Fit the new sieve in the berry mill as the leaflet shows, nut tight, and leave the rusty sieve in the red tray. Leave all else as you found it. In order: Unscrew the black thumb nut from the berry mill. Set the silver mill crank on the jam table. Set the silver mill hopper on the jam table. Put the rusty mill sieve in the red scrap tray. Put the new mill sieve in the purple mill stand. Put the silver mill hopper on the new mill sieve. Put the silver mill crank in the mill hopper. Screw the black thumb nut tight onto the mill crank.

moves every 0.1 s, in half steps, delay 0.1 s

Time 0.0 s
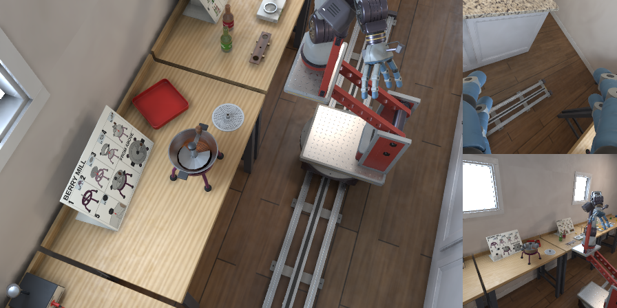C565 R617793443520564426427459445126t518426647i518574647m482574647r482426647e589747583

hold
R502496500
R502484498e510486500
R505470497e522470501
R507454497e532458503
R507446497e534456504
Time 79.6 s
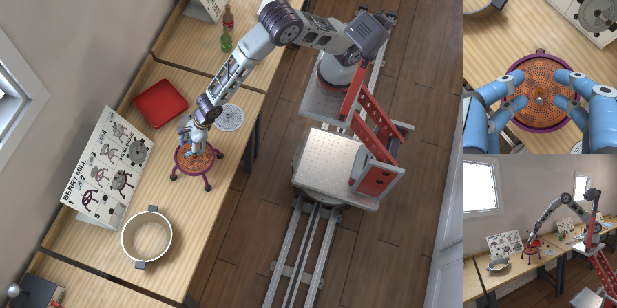C565 R452876431463591480453500588030t519476646i518522646m482523646r482478646e533748474

R500566500t500499501i500503501m500503501r500497501
R500564500
R500552500m500503501
R500536500
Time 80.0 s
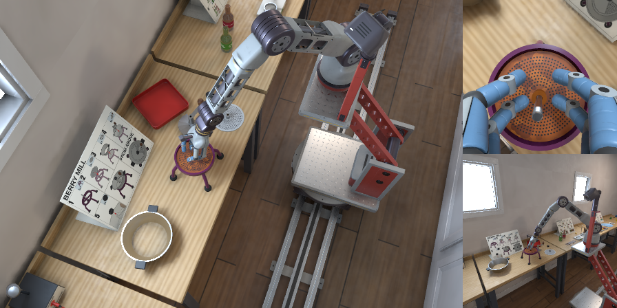C565 R452889431463591480453500588032t519476647i518523647m482524647r482477647e527756472

R500516500i500501500
R500506500
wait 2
Rm500490500
Rm500484495r500508502
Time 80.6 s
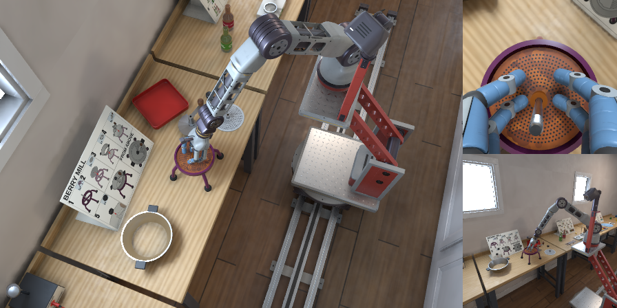C565 R452892431463591480453500588033t519476647i518525647m482524647r482476647e525759470

Rm500484495r500516495
Rm500485494r500516495
Rm500485493r500513495
hold
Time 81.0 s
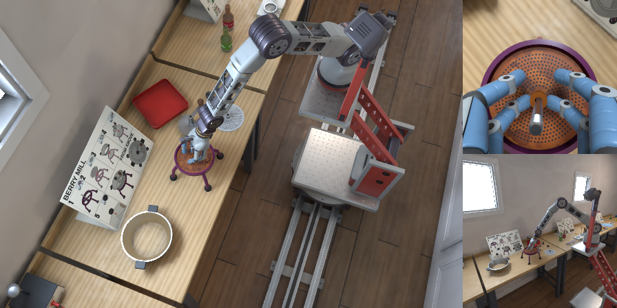C565 R452892431463591480453500588033t519476647i518525647m482514644r482482646e525759471

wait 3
R500484500
R500468500
R500446498
R500434498
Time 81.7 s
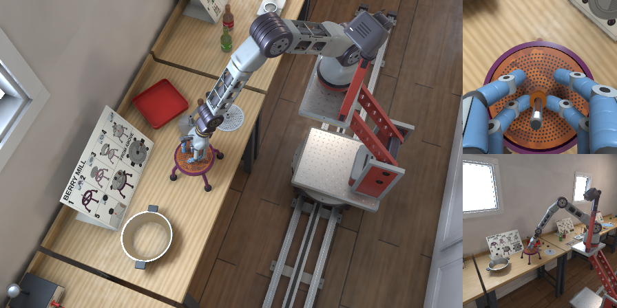C565 R452889431463591480453500588033t519476647i518525647m482513644r482482647e526757471

R500424500
R500422500
R500424500
R500426502
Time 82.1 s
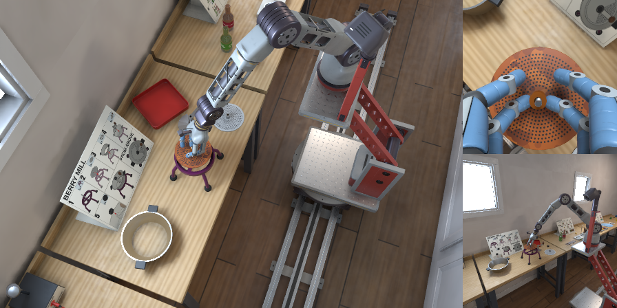C565 R452876431463591480452500588033t519476647i518525647m482513644r482482647e532749474

R491434514500504500500
R481446531500506500500
R465476554500510498500
R453506573500514498500
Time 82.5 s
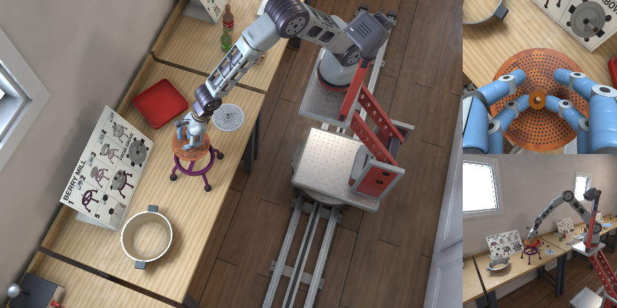C565 R450862434462591481454500589033t519476647i518525647m482512643r482481647e537742478

R444530586500518500500
R443540590500518502500
R443546592500518500500
R443546592500518500500
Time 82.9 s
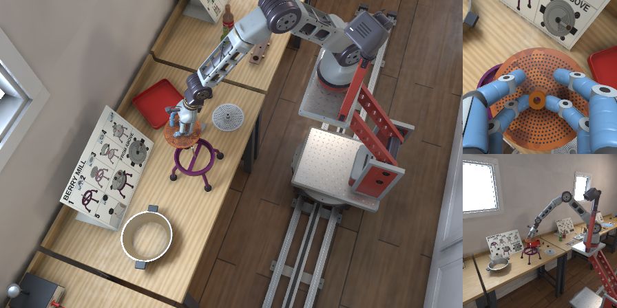C565 R440866450461591485464500593033t519476647i518525647m482512643r482481647e531746485

R441546591502518500500
R443546592502516500500
R443546592500516500500
R443546592500516502500
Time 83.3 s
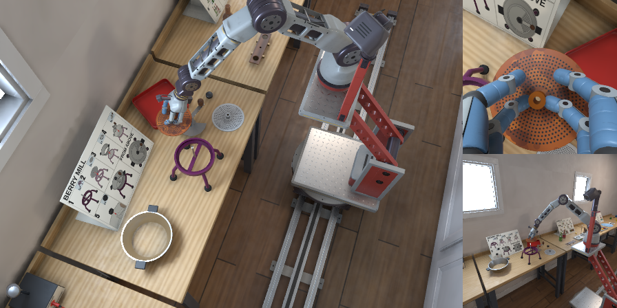C565 R429876469460591490475500597033t519476647i518525647m482512643r482481647e521754492

R443546590500516502500
R443546590502516500500
R443544592502516500500
R443546590500516500500
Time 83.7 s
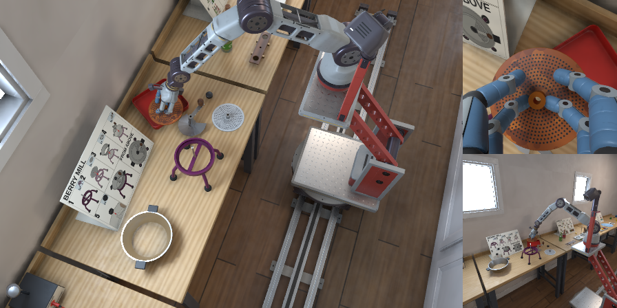C565 R418885487458591494486500599033t519476647i518525647m482512643r482481647e513763500

R443552588500514502500
R449558581500512502500
R461568565502510500500
R472568543500508500500
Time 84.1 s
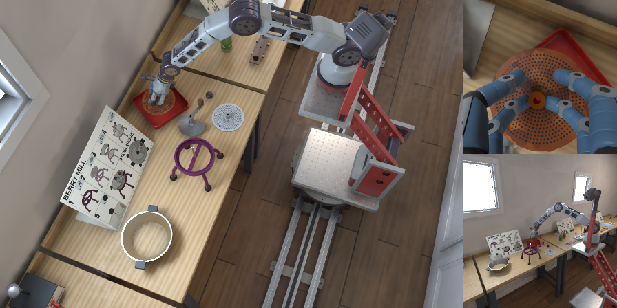C565 R407896505458591498496500600033t519476647i518525647m482512643r482481647e505777508

R485558521
R494540509
R500520502
hold
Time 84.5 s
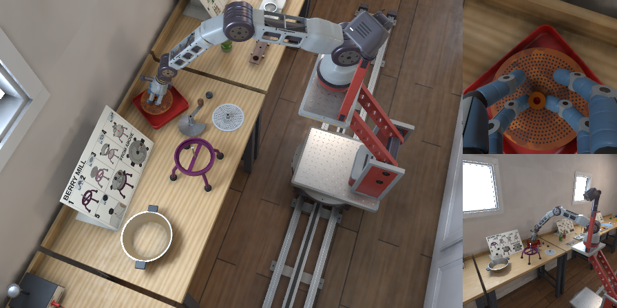C565 R403908511458591499500500600033t519476647i518525647m482512643r482481647e501788511

R500500500
hold
hold
R514498503493500503500
